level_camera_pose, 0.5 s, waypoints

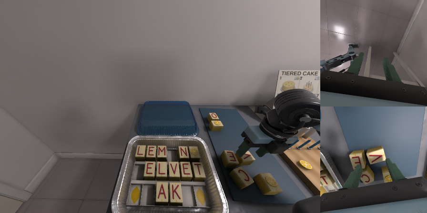R 320 365 196, 0 100 0, 100 0 0, 62. L -415 295 59, 0 100 1, 1 -1 100, 50. Base. Head -10 38. Camera 454, 0 62 78, 100 0 0
R580591299500600500600500500062 L396574265500600501501499600050 B500500500 E500500

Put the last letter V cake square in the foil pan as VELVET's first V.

R583592300501600500600499508062
